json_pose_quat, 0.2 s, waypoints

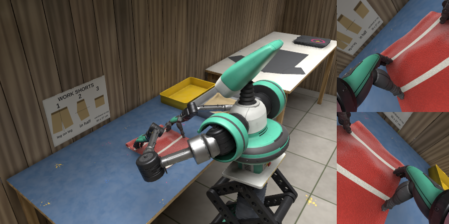R 521 -100 25, 2 0 -100, 100 4 2, 96, tips 15 -12 123, 21 106 124, 4 106 125, -13 107 122, -28 105 102. L 543 133 27, 3 0 -100, -99 13 -3, 96, tips 15 12 123, 21 -104 125, 4 -106 125, -12 -107 122, -28 -104 102. Base. Camera -410 1087 1035, 55 -67 -50, -78 -63 -3
{"right": {"position": [0.521, -0.100, 0.025], "rotation": [0.005, 0.691, 0.722, 0.008], "gripper": 0.096, "thumb": [0.015, -0.012, 0.123], "index": [0.021, 0.106, 0.124], "middle": [0.004, 0.106, 0.125], "ring": [-0.013, 0.107, 0.122], "little": [-0.028, 0.105, 0.102]}, "left": {"position": [0.543, 0.133, 0.027], "rotation": [0.009, -0.659, 0.752, -0.009], "gripper": 0.096, "thumb": [0.015, 0.012, 0.123], "index": [0.021, -0.104, 0.125], "middle": [0.004, -0.106, 0.125], "ring": [-0.012, -0.107, 0.122], "little": [-0.028, -0.104, 0.102]}, "base": [0.000, 0.000, 0.000]}

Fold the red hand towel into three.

{"right": {"position": [0.521, -0.100, 0.018], "rotation": [0.005, 0.691, 0.722, 0.007], "thumb": [0.015, -0.013, 0.124], "index": [0.021, 0.105, 0.124], "middle": [0.004, 0.106, 0.126], "little": [-0.029, 0.105, 0.102]}, "left": {"position": [0.543, 0.133, 0.020], "thumb": [0.015, 0.013, 0.123], "index": [0.021, -0.106, 0.125], "little": [-0.028, -0.104, 0.103]}}
